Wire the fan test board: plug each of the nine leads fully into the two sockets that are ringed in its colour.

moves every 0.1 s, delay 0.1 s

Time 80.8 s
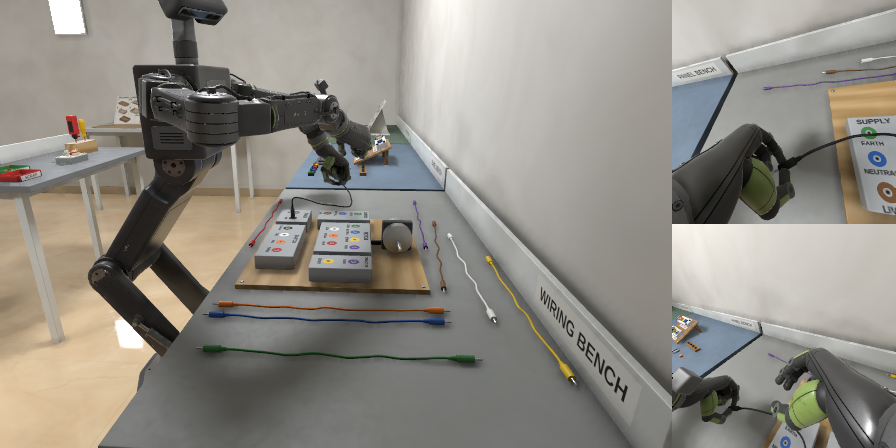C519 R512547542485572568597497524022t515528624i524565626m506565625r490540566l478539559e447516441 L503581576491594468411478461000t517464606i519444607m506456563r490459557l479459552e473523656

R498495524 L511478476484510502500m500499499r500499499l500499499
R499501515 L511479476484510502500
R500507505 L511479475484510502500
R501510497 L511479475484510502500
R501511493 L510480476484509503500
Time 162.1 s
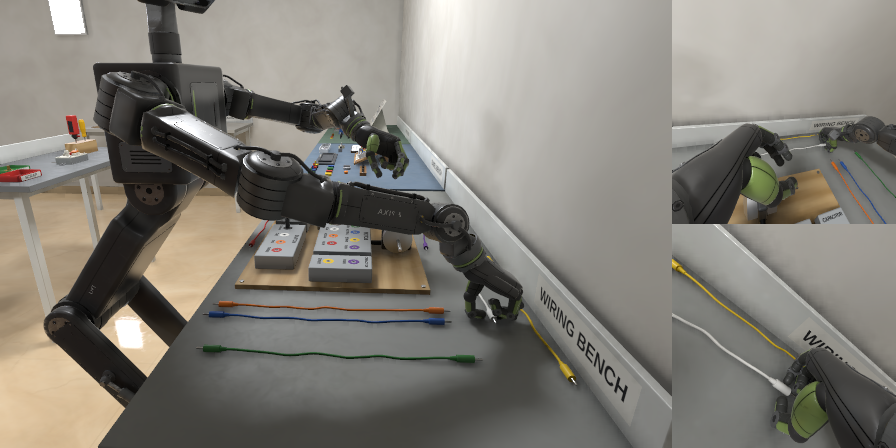C519 R574606418500600500600500495006t518532606i518562608m506543574r490540566l479539559e477538406 L533551487501572430400504502023t515472624i523434625m506435625r490459566l478461560e481529593

Ri501495500
Rt500498500i501495500
Rt500496500i500497500
Rt500503498i500497498m500500499
Rt501508497i501494496m500500497r500500497l500500498
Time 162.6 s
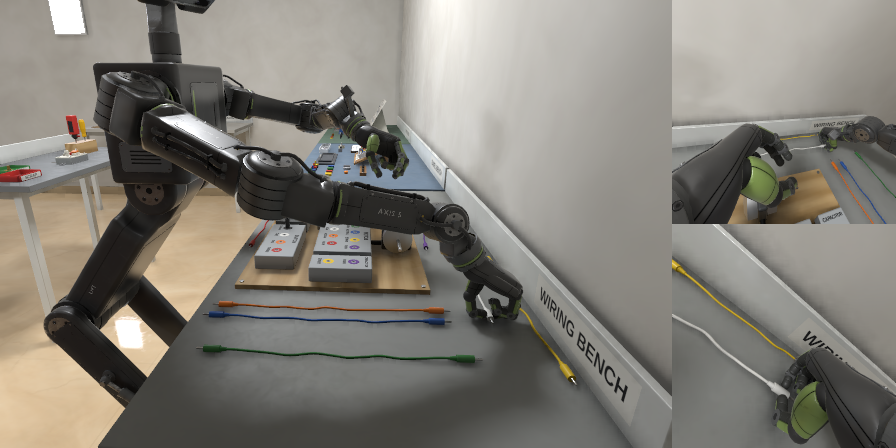C519 R574606418500600500600500495003t518531606i519556608m506543574r490540566l479539559e477538406 L533551487501572430400504502023t515472624i523434625m506435625r490459566l478461560e481529593

Rt501512495i502491494l501500497
R498497501m500500497r500500497
R498494501i501490494m500500497r500500497l501501497
R498488500m500500497r500500497
R498482501501500500500t501510495m500500497r500500497l500500498
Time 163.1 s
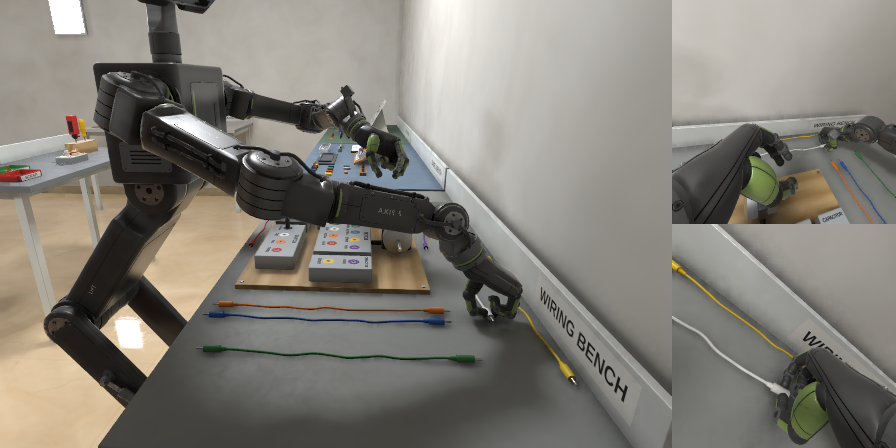C519 R574605418500600500600500495000t518534606i521555608m506544571r490540563l479539557e477537405 L533551487501572430400504502023t515472624i523434625m506435625r490459566l478461560e481529593

R496475505503500502500m500500497r500500497l500500498
R491470510506499504500e499485490
R486466516509498505500m500500497r500501498l500501498 L499498498
R480465522511497507500 L499497493
R475467527513496509500 L499494485
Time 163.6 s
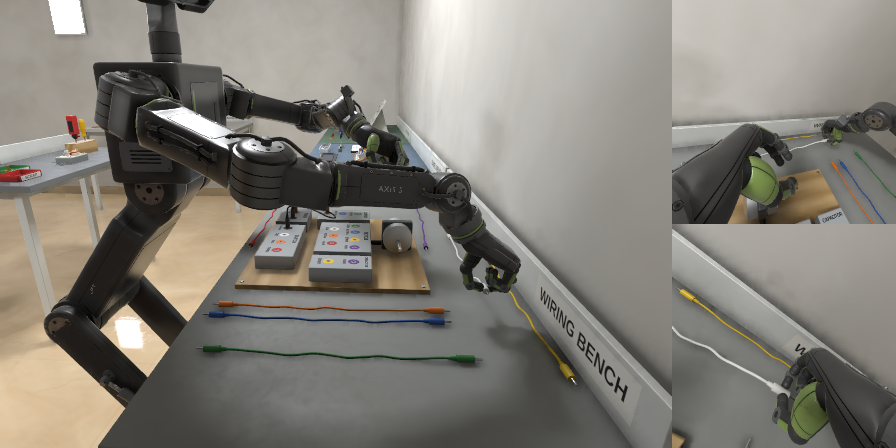C519 R571592422495600508600505496000t518534606i519555608m506544566r490540558l479540553e475531399 L533551487501571430400504502023t515472624i523434625m506435625r490459566l478461560e482529593

R473471531514496509500m500501498r500501499l500501499 L499491477
R472475533514497509500 L500490471e516495474
R471478534514497509500 L500490468
R470479535514496509500r499501499 L500494472
R469481536514496510500 L500500480
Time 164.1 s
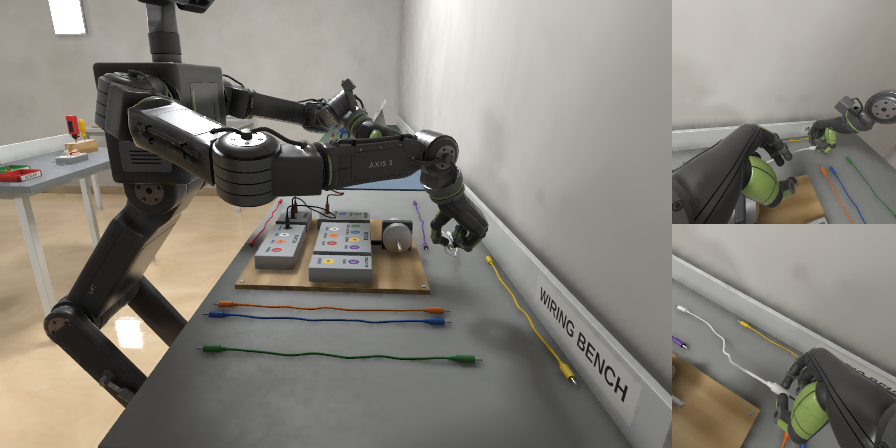C519 R556577439479593531598521506001t518534606i519555608m506545563r490541557l478541551e471529393 L533547474501572430400504503023t515472624i523434625m506435625r490459566l478461560e488527582

R469481536513496510500e497500497 L499505491
R469482537513496509500e498501498 L499510502
R470481536514497509500e498503499 L500511508
R472482534513497509500 L499511509
R477484527511497507500 L499509507
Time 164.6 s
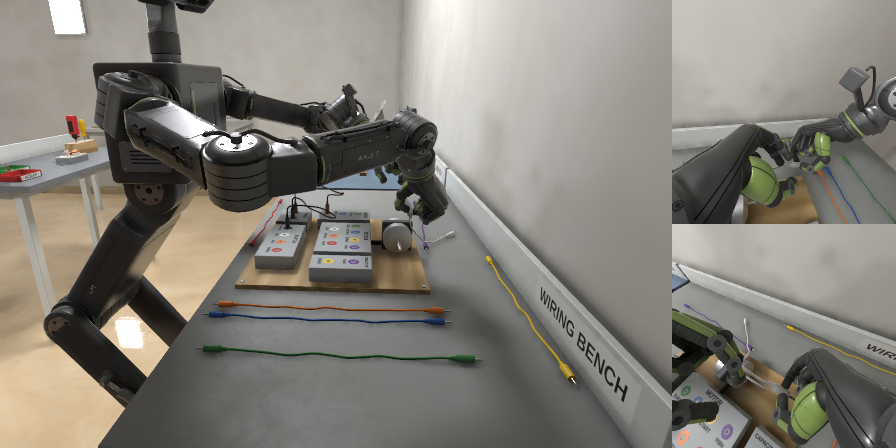C519 R539566459461577551592534519001t518534606i519555608m506545563r490542556l478541551e469529390 L534551470501572430400504502023t515472624i523434625m506435625r490459566l478461560e489530578

R484488519508498505500 L500506505
R490492511504499503500 L499503503
hold
L499499501
R499499500501500500500
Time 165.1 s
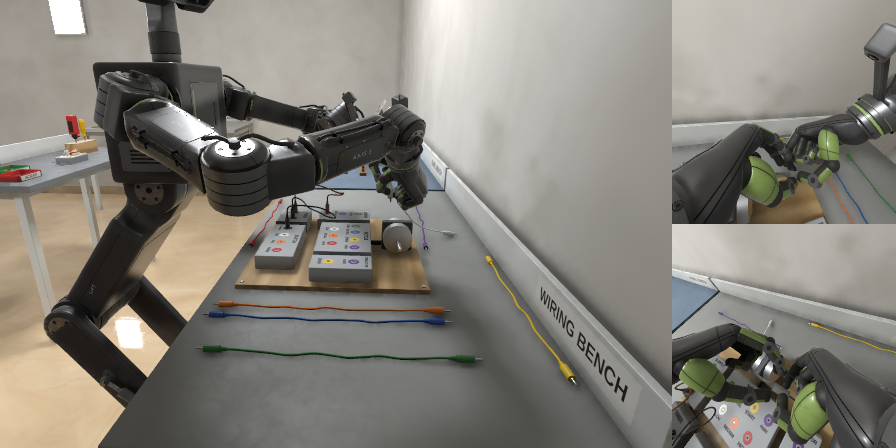C519 R531561468454567558589538526001t518534606i519555608m506545563r490542556l478541551e469531391 L533554472501572430400504502023t515472624i523434625m506435625r490459566l478461560e488532580

hold
hold
hold
hold
L497501500495499500500
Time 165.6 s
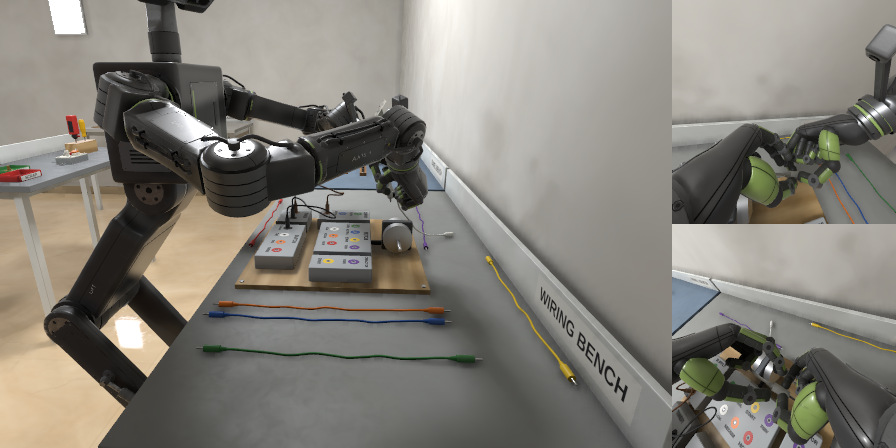C519 R531561468454566559588538527001t518534606i519555608m506545563r490542556l478541551e469531390 L534554472501572430400504502023t515472624i523434625m506435625r490459566l478461560e488532580

L495503500491498499500
L494505501489497499500
L494505501490497499500
L496503500494499500500
L498500500498500500500r500501499
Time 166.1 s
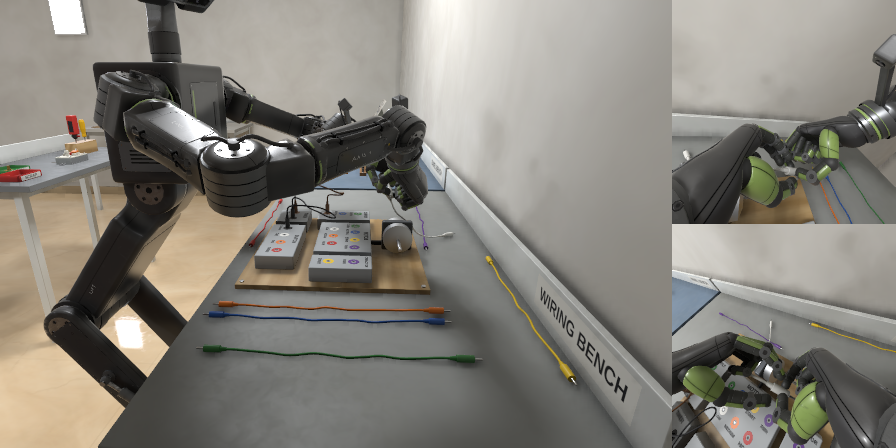C519 R531561468454566559588538527001t518534606i519555608m506545563r490542556l478541551e469531390 L532556472505561421400505498023t515472624i523434625m506435625r490459566l478461560e484540582

hold
hold
Lt500496500i500504500m500504500
Lr500500501
Li500504500
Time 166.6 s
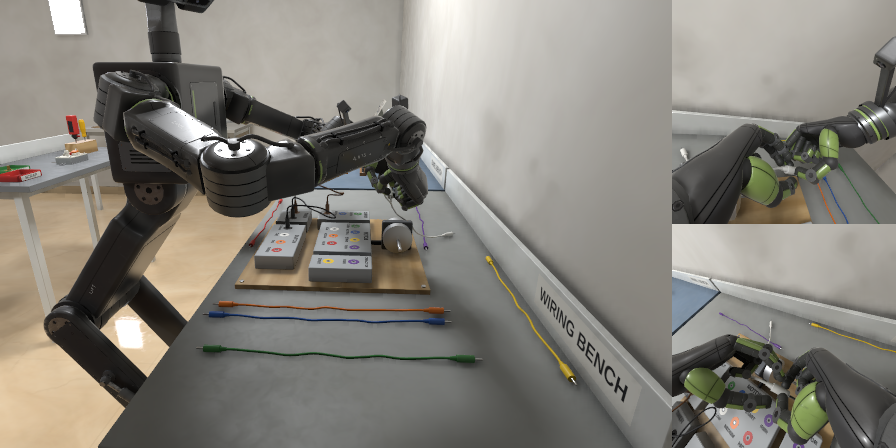C519 R531561468454566559588538527001t518534606i519555608m506545563r490542556l478541551e469531390 L532556471505560420400505498021t515471624i523435625m506435625r490460566l478461560e483541582

Lt500497500i500504500m500504500
Lt500497500i500504500
Lt500497500i500504500m500504500
Lt500497500i500504500m500504500
Lt500497500i500504500m500504500
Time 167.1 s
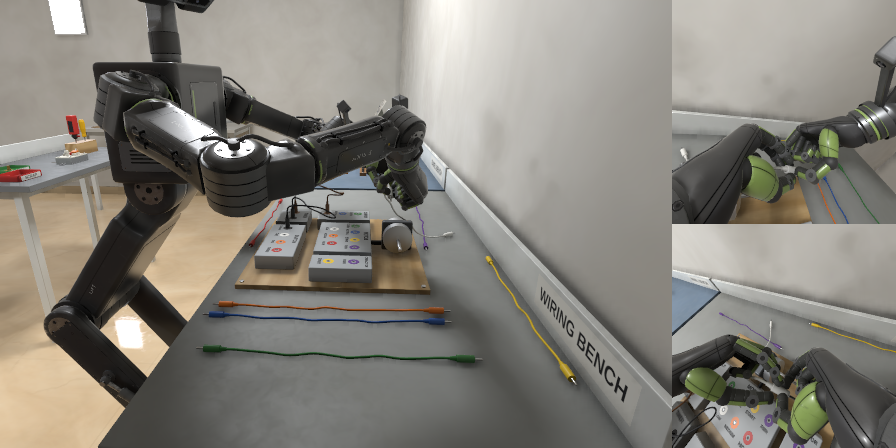C519 R531561468454567559588538527001t518534606i519555608m506545563r490542556l478541551e469531390 L532556471505560420400505498010t515466624i523442625m506441625r490460566l478461560e483541582

Lt500496500i500504500m500499500
Lt500501500i500505500
Lt500499500i500501500m500501500
Lt501492498i499503499m500505499r500499499l500500499
Lt501486495i498505497m500508497r500500497l501500497
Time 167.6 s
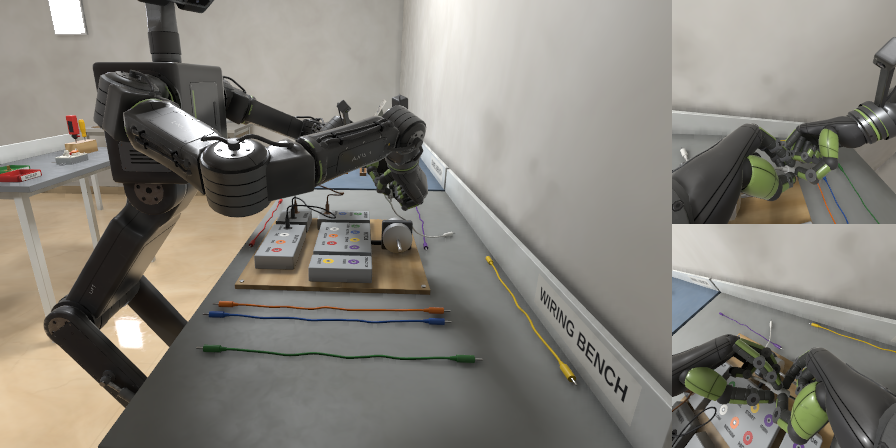C519 R531561468454567559588538527001t518534606i519555608m506545563r490542556l478541551e469531390 L532556471505560420400505498006t515465624i524446626m506442625r490460566l478461560e483541582

Li498506498m500508497
Lt501487496i499506498r500500497l501499497
Lt501487496i499506498r500500497l501500497
Lr500500497
Lt501486495i498506497m500508496r500500497l500500498
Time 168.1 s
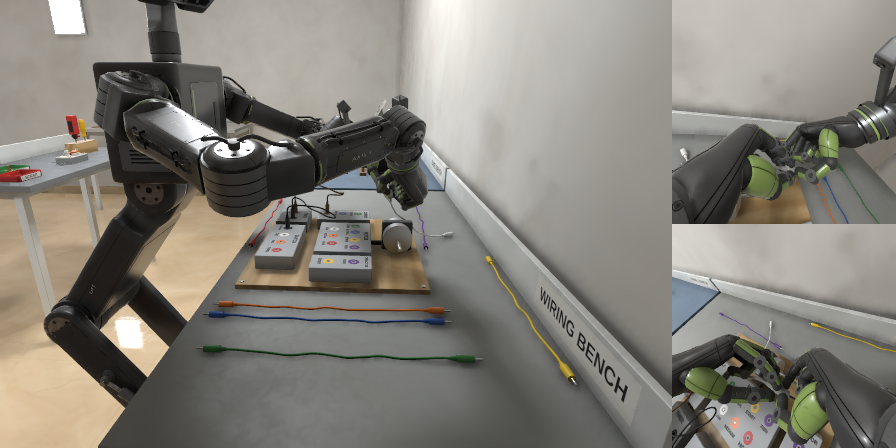C519 R531561468454566559588538527001t518534606i519555608m506545563r490542556l478541551e469531390 L532556471505560420400505498003t515463624i524447625m506443626r490460562l479460556e483541582

Li498507497r500500497l500500498
Rt500508496i502492496r500501499 Lt501485495l500500498
Rt500503499i501497499 Lm499509496r500499497l500499498
Rt500499500i499501500r500499500 Lt501484494
Rt500496501i498503500r500499500 Ll500499499
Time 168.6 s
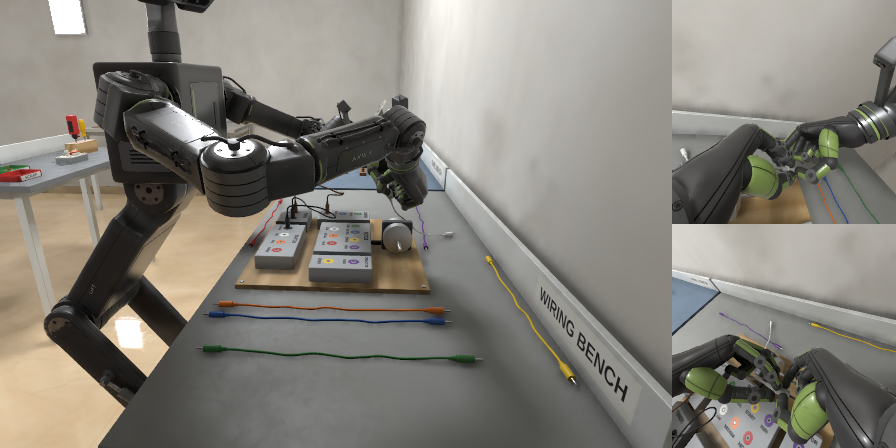C519 R531561468454567559588538527001t518534606i520555608m506545563r490543556l478541551e469531390 L532556471505560420400505498003t515463624i523447625m507444625r490460558l479460553e483541582

R499499501t500494501i499505499 Lr499499499l500499499
Rt500490500i499512499m500499505r500499502l500499501 Lt502483494i499508497
Rt500495500i499510499m500498507r500499506l501498505 Lr500499499l500499499
Rt499498499i499506500m500498507r500499505l500499504 Li498508497m499510496r500498499
Rm500500506l500499503 Lt501482493
